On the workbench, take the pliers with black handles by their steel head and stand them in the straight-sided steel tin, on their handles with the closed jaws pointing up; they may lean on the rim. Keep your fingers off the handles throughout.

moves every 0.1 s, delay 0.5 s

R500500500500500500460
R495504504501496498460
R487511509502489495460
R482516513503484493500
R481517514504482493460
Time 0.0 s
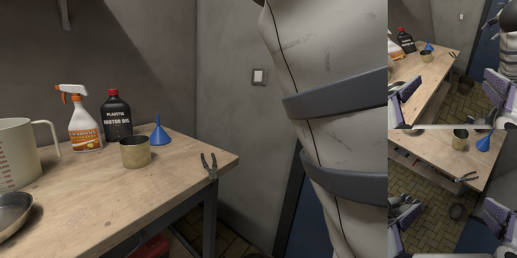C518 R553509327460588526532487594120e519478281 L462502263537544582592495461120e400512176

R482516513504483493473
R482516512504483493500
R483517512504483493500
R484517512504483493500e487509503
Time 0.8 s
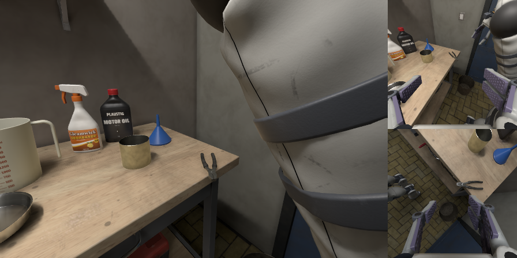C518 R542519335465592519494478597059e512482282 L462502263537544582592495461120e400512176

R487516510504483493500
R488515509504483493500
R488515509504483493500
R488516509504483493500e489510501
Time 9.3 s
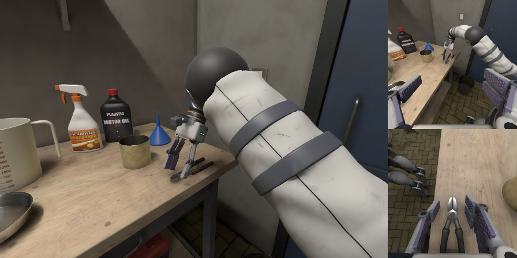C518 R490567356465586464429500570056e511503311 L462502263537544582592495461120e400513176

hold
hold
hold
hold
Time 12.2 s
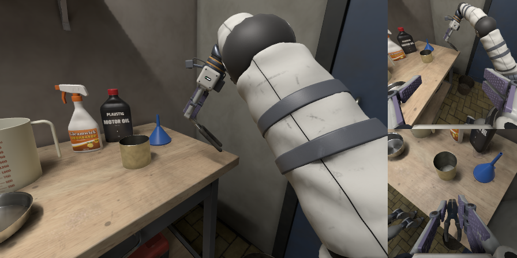C518 R500527381452587509520501598024e524494310 L462502263537544582592495461120e400512176

R463472504504506510500
R456472504504506511500
R450475505504506512500
R448479505505507512500
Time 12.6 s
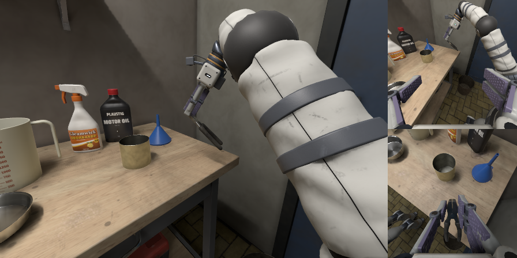C518 R498525381450586511522501598024e524493309 L462502263537544582592495461120e400512176

R446482504505507513500
R445484503505507513500e477504489
R446489503505507513500
R449493503505507513500
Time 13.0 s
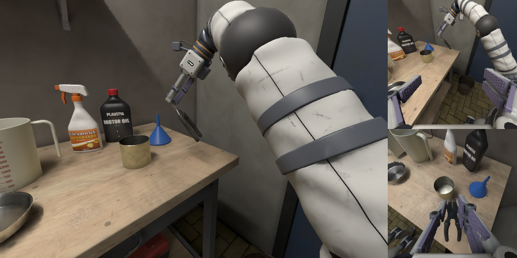C518 R481514383439577520530499595024e522493308 L462502263537544582592495461120e400512176

R458496502505507512500
R468498501504506510500
R483500500502504506500
hold
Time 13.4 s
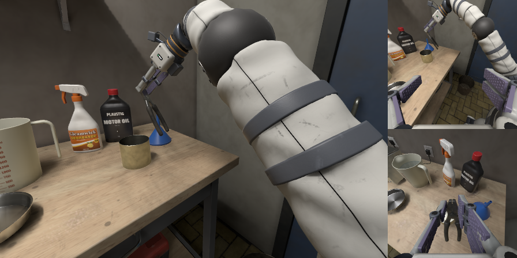C518 R458508384428563531539499592024e513494304 L462502263537544582592495461120e400512176

hold
hold
hold
hold
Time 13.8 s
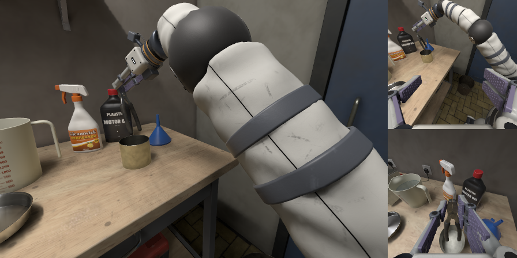C518 R445507385423551539546501589024e507495300 L462502263537544582592495461120e400513176

R500515501
R499532501500499501500
R497545502499499501500e490507497
R496548502
R497542502
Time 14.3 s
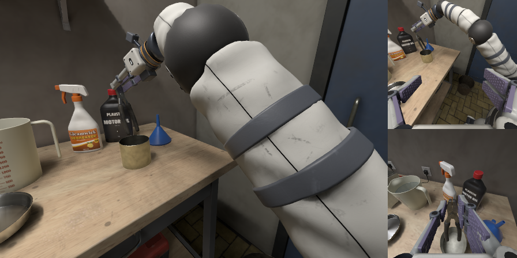C518 R444507385423550540547501588024e506495299 L462502263537544582592495461120e400513176

R499529501
R500520499
R500514499
R499507500
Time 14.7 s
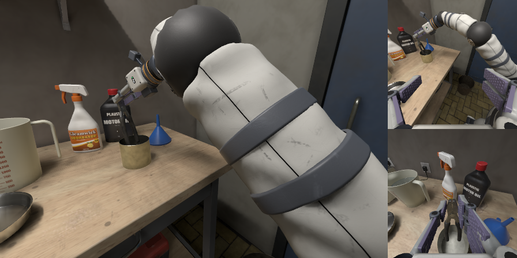C518 R444521385422549539546502589024e504495297 L462502263537544582592495461120e400512176

R500503500
hold
hold
R500501500500500499518
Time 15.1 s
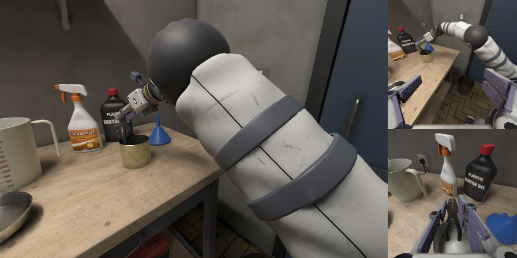C518 R443533386422549539546502589024e502498298 L462502263537544582592495461120e400512176

hold
hold
hold
hold
hold
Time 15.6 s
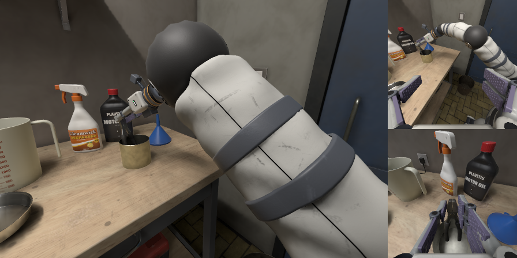C518 R443534386422549539546502589024e502499298 L462502263537544582592495461120e400512176

R502498499500500500522
R512491493
R524482485e506481483
R533475478e508476475
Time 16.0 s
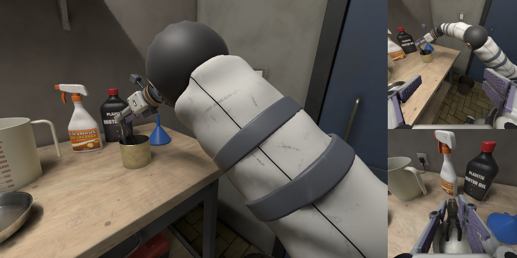C518 R443534386423550539546502589039e502499298 L462502263537544582592495461120e400512176

R534474475e510476473
R530477475e510480475
R524480479
R514488487
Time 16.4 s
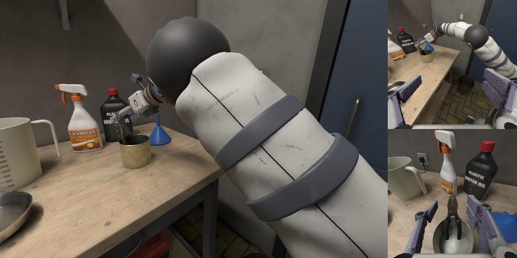C518 R445533385423550539546502589065e502497296 L462502263537544582592495461120e400512176

hold
R500500500
hold
hold
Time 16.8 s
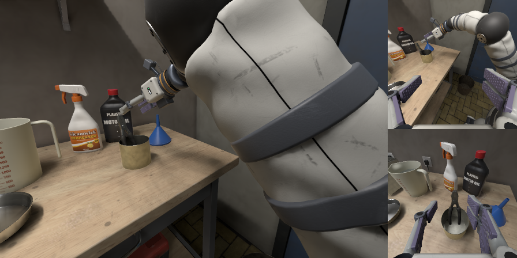C518 R458523375422549539546502589065e506488286 L462502263537544582592495461120e400513176

hold
hold
hold
hold
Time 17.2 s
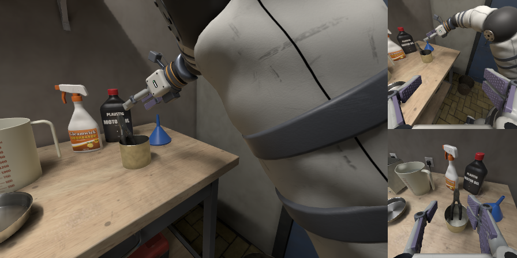C518 R461520372423550539546502589065e507485282 L462502263537544582592495461120e400513176

hold
hold
hold
hold
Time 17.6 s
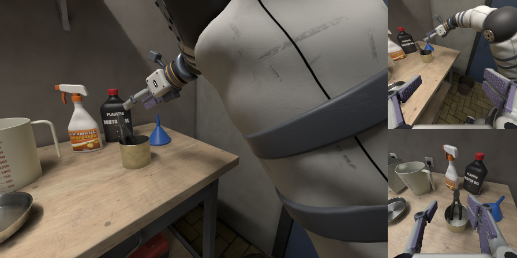C518 R462520372423550539546502589065e507485282 L462502263537544582592495461120e400513176

hold
hold
hold
hold
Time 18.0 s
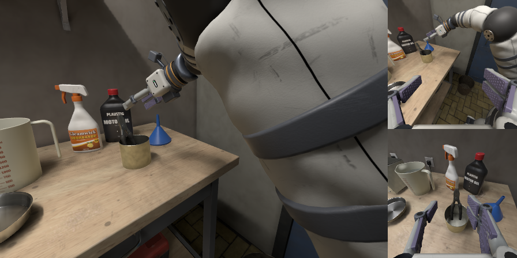C518 R462520372423550539546502589065e507485282 L462502263537544582592495461120e400513176

done
